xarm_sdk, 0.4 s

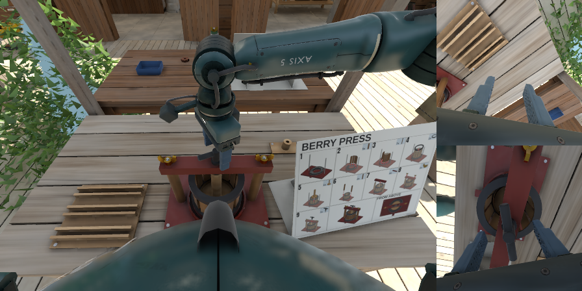R 376 5 252, 0 0 -100, 89 45 0, 72. L 337 461 344, 34 0 -94, 72 64 26, 46. Base. Head 0 49. Camera 108 0 580, 66 0 -75, 0 -100 0
right.set_servo_cartesian([376.2, 4.9, 251.9, -180.0, 0.0, 117.0])
right.set_gripper_position(555)
left.set_servo_cartesian([336.9, 460.9, 344.3, 164.3, 12.7, 128.3])
left.set_gripper_position(353)
base.move(0.0, 0.0, 0.0)
head.move(0.0, 48.6)

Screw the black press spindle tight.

right.set_servo_cartesian([376.5, 5.1, 249.9, -180.0, 0.0, 115.4])
right.set_gripper_position(338)
base.move(0.1, 0.0, 0.0)
